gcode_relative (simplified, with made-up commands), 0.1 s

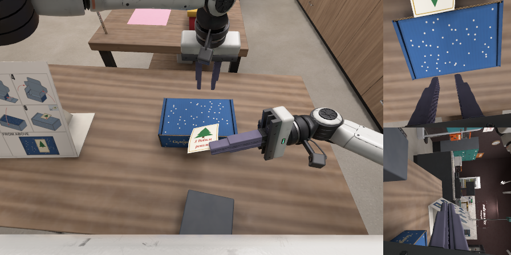R 345 -54 179, -18 98 -12, 20 16 97, 0. L 560 -43 183, 21 -1 -98, 4 100 0, 30. Base. Head 0 55. Camera 142 0 550, 57 0 -82, 0 -100 0

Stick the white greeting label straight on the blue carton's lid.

T1 G91 G1 X21.2 Y-1.6 Z-4.3 A0.1 B-2.1 C0.0 S0.1
